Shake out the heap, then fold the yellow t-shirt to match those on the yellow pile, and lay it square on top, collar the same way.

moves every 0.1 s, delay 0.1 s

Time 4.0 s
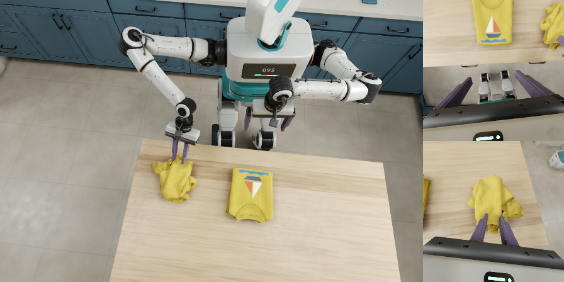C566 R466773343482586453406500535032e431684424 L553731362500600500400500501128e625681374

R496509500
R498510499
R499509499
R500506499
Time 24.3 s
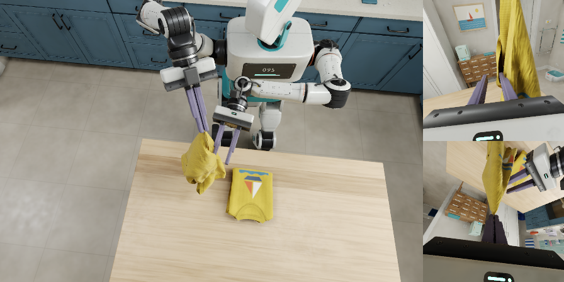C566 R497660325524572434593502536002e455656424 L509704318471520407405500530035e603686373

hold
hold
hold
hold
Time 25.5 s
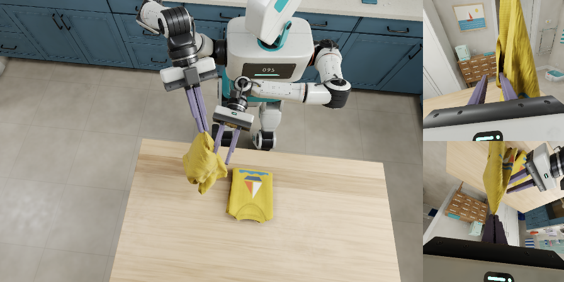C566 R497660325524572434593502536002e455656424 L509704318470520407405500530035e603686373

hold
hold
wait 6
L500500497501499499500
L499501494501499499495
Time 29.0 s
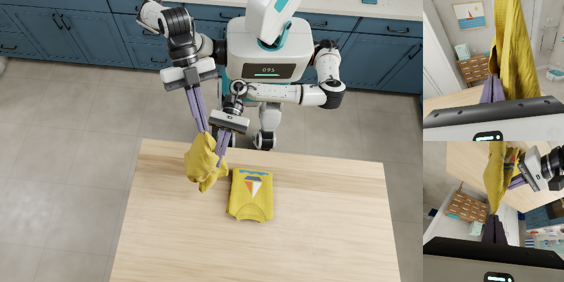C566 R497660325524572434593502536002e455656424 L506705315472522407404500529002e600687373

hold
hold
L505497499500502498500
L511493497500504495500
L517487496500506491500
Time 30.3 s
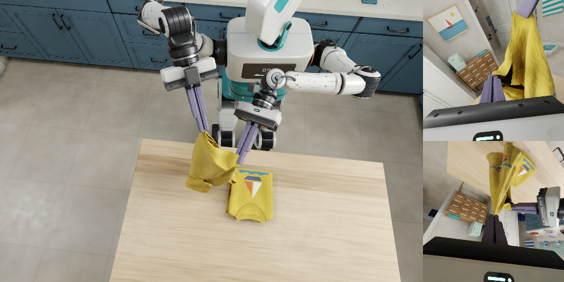C566 R498659326523572435593503536002e456655424 L522686312460534415420531551002e623676377

R501501500 L508476500497507488500
R501501500 L507475500496507488500
R502501500 L507472500496507488500
R502502500 L507471500497507488500
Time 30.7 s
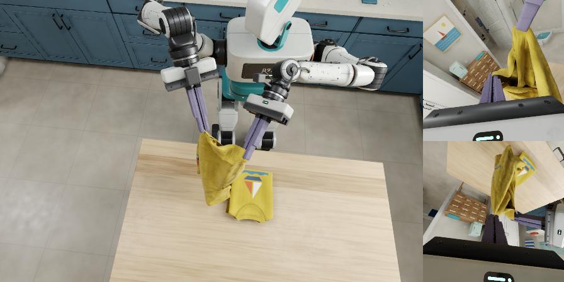C566 R498660325523572435593503536002e455655424 L526674312457537418433547557002e625671381

R502502500 L506470501496507488500
R502502500 L505469501496507488500
R502502500 L505467501496507488500
R502502500 L504467502496507488500
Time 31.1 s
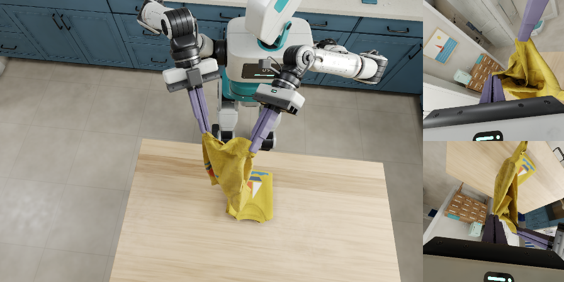C566 R499661325523572435593503536002e455655424 L528661312455542421449561561002e623667384

R502503500 L503467502496507488500
R502502500 L502473501497505491500
R501501500 L502481501498503494500
R501501500 L501490501498502496500
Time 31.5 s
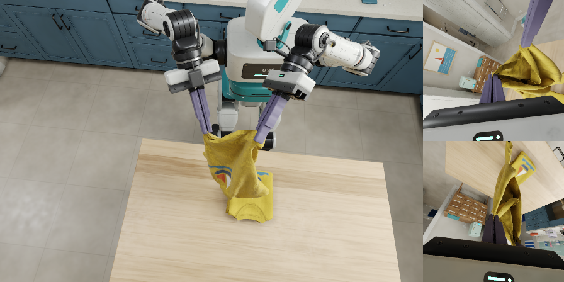C566 R500662325523572435593503536002e455656424 L530647313455546424466571562002e615662388

L500496500
hold
hold
hold
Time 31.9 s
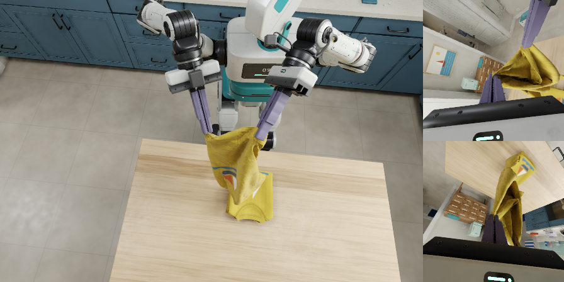C566 R500662325523572435593503536002e455656424 L530645313455546424470573562002e613661389

hold
hold
hold
hold
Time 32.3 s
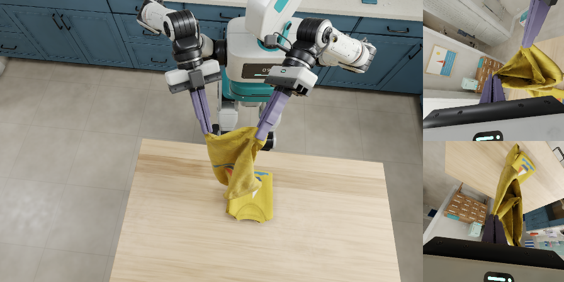C566 R500662325523572435593503536002e455656424 L530645313455546424470573562002e613661389

hold
hold
hold
hold
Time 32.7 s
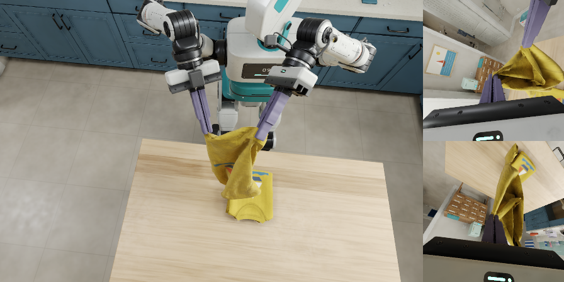C566 R500662325523572435593503536002e455656424 L530645313455546424470573562002e613661389

hold
hold
R500500500500500500518
hold
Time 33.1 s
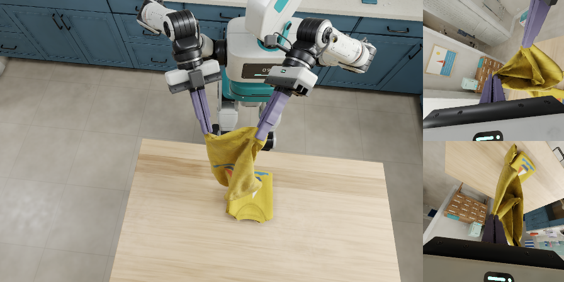C566 R500662325523572435593503536002e455656424 L530645313455546424470573562002e613661389

hold
hold
R500500500500500500520
hold
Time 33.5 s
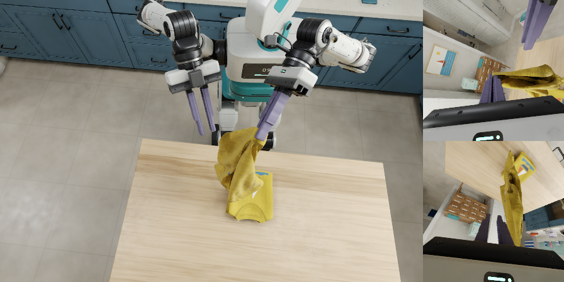C566 R500662325523572435593503536020e455656424 L530645313455546424470573562002e613661389

hold
hold
hold
R497498502
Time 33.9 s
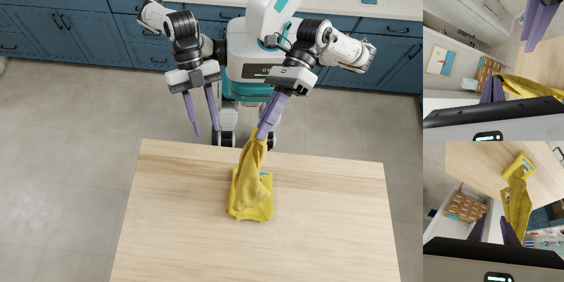C566 R500662325523572435593503536040e455656424 L530645313455546424470573562002e613661389

R493496505
R488494508
R483494511
R478496514e486508508
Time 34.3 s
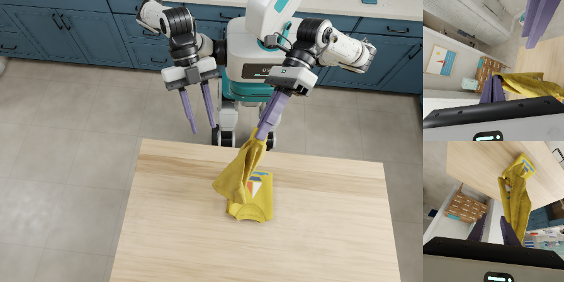C566 R497661327523572435593503536040e454656425 L530645313455546424470573562002e613661389

R474499516
R472503515
R472505513500500500500
R476506510
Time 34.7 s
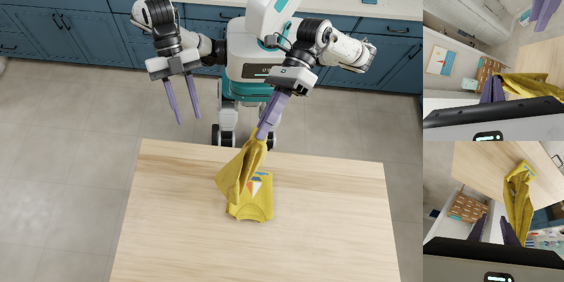C566 R486660334523572435593503536040e447660430 L530645313455546424470573562002e613661389

R481505507
R489504504
hold
hold
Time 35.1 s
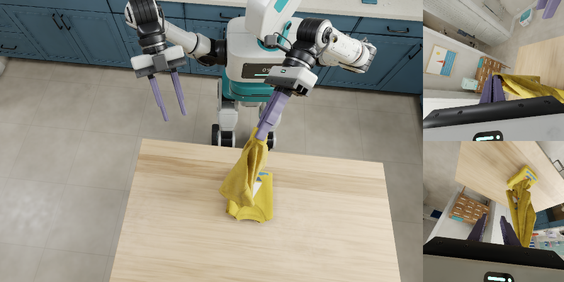C566 R478662337523572435593502536040e442664433 L530645313455546424470573562002e613661389

hold
hold
hold
hold
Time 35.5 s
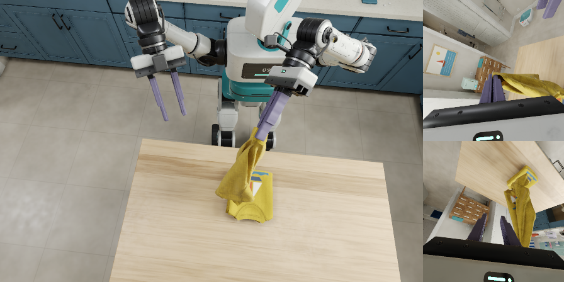C566 R478662337523572435593503536040e442664433 L530645313455546424470573562002e613661389

hold
hold
hold
hold
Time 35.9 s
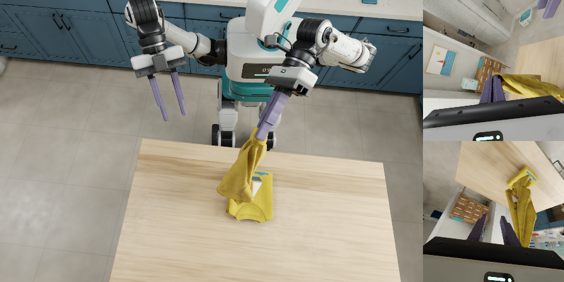C566 R478662337523572435593503536040e442664433 L530645313455546424470573562002e613661389

hold
hold
hold
hold
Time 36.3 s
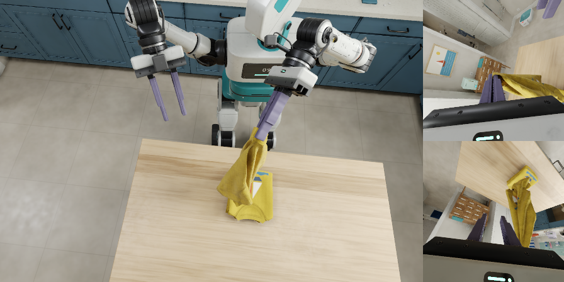C566 R478662337523572435593503536040e442664433 L530645313455546424470573562002e613661389

hold
hold
hold
hold
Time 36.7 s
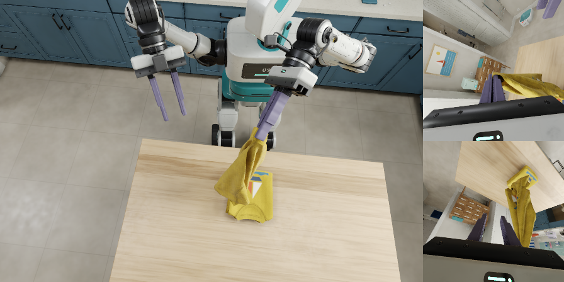C566 R478662337523572435593503536040e442664433 L530645313455546424470573562002e613661389

hold
hold
hold
hold
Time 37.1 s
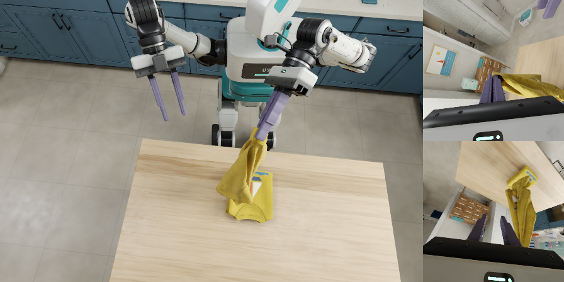C566 R478662337523572435593503536040e442664433 L530645313455546424470573562002e613661389

hold
hold
hold
hold
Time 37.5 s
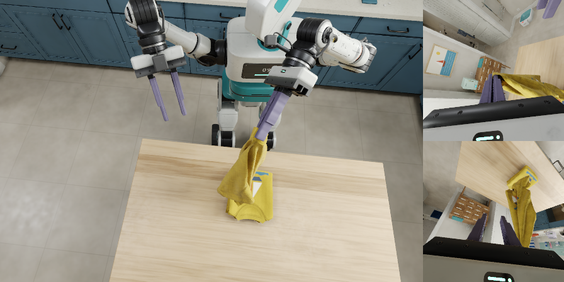C566 R478662337523572435593503536040e442664433 L530645313455546424470573562002e613661389

hold
hold
hold
hold
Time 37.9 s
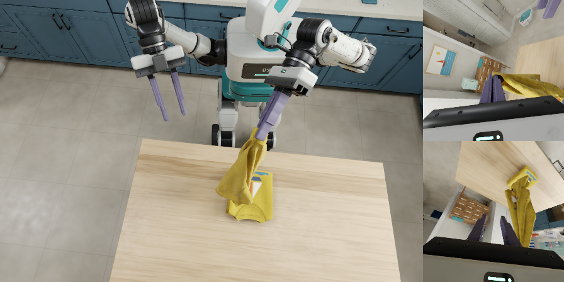C566 R478662337523572435593503536040e442664433 L530645313455546424470573562002e613661389

hold
hold
hold
hold
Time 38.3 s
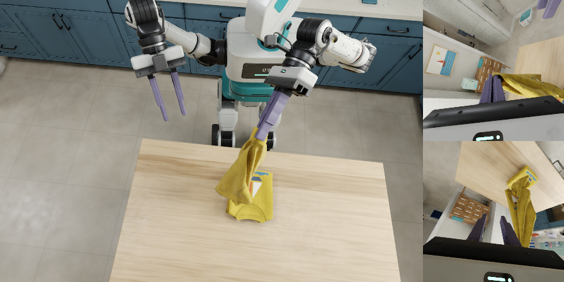C566 R478662337523572435593503536040e442664433 L530645313455546424470573562002e613661389

hold
hold
hold
hold
L503500500502498502500
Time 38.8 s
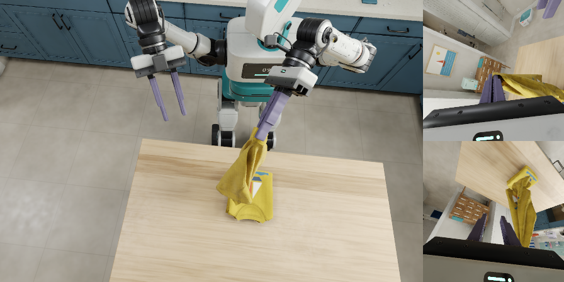C566 R478662337523572435593503536040e442664433 L530645313455546424470573562002e613661389

L507501499503496504500e504497503
L511501498503493505500
L514501498504491507500
L514501498505490507500
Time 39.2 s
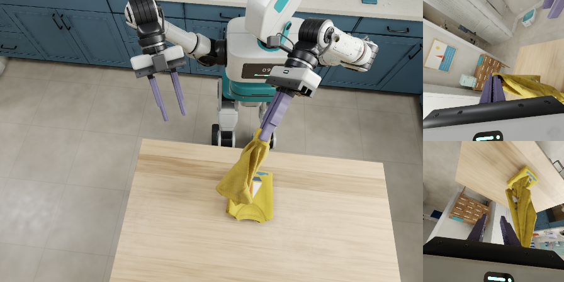C566 R477662337523572435593503536040e443664433 L532645312457547423464570562002e615660390

L515501498505490507500
L514501498505490508500
L514501497505490508500
L515501497505490508500
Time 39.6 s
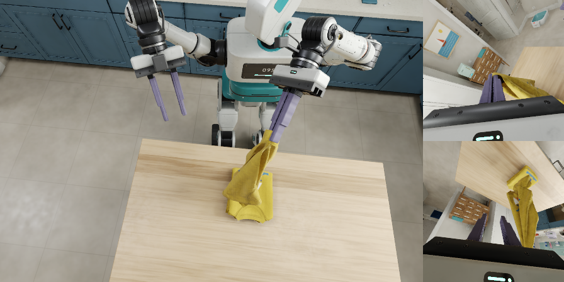C566 R478662337523572435593503536040e443664433 L539646312464548420445559560002e617660391

L515501498505490508500
L515502498505490507500
L514502498505490507500
L514501498504490508500
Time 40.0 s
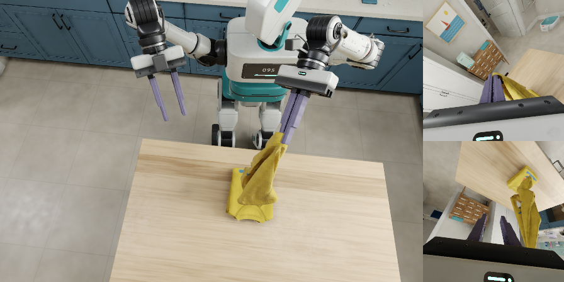C566 R478662337523572435593503536040e443664433 L545646311469550419432548555002e618659391

L514501497504490508500
L514501497505490507500
L514501498505490507500
L514501499505490508500
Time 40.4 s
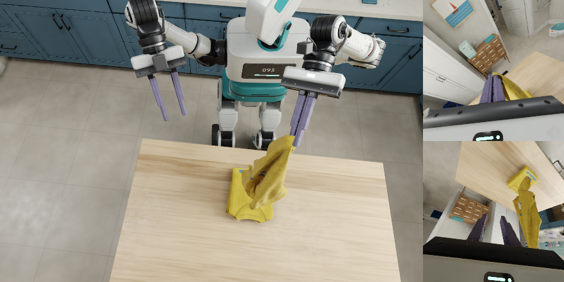C566 R478662337523572435593503536040e443664433 L552647309477553418418535545002e619659392

L515501498505490508500
L515502497505490508500e501497503
L513502498504490508500
L514501498504490507500
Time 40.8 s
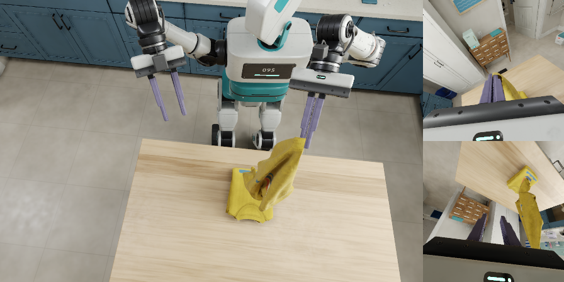C566 R478662337523572435593503536040e443664433 L558648309483556419408521534002e619658392

L514501498505491507500
L511501498504492506500
L508501499503494504500
L504500499501497502500
